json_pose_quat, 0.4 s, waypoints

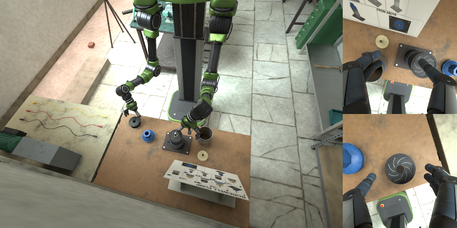R 571 -311 902, 36 -10 -93, -26 -96 0, 105, tips 0 -62 146, 12 61 147, -12 61 147. L 683 150 1043, 33 5 -94, 14 -99 0, 79, tips 0 50 146, 12 -47 147, -12 -47 146. Base. Camera 1019 224 1961, -44 -21 -87, -24 96 -10
{"right": {"position": [0.571, -0.311, 0.902], "rotation": [0.026, 0.974, -0.130, 0.186], "gripper": 0.105, "thumb": [0.000, -0.062, 0.146], "index": [0.012, 0.061, 0.147], "middle": [-0.012, 0.061, 0.147]}, "left": {"position": [0.683, 0.150, 1.043], "rotation": [0.013, -0.984, -0.070, -0.166], "gripper": 0.079, "thumb": [0.000, 0.050, 0.146], "index": [0.012, -0.047, 0.147], "middle": [-0.012, -0.047, 0.146]}, "base": [0.000, 0.000, 0.000]}

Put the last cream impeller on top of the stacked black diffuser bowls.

{"right": {"index": [0.012, 0.061, 0.146]}, "left": {"position": [0.712, 0.236, 0.980], "rotation": [-0.004, -0.988, 0.027, -0.149], "gripper": 0.043, "thumb": [0.000, 0.030, 0.146], "index": [0.012, -0.028, 0.147], "middle": [-0.012, -0.027, 0.146]}}
